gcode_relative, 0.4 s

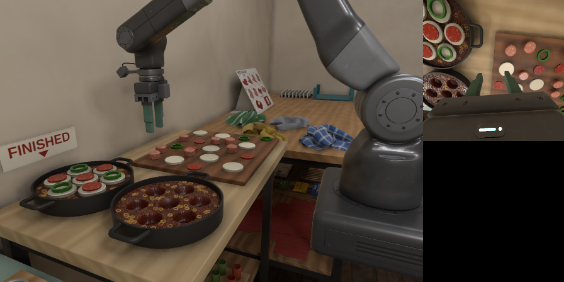R 610 -13 135, -1 0 -100, 19 -98 0, 49. Base. Camera 140 616 320, 41 -87 -29, -91 -42 -1

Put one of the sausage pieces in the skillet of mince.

G91 G1 X35.2 Y-40.4 Z-46.4 A0.0 B-0.2 C1.0 S49.2
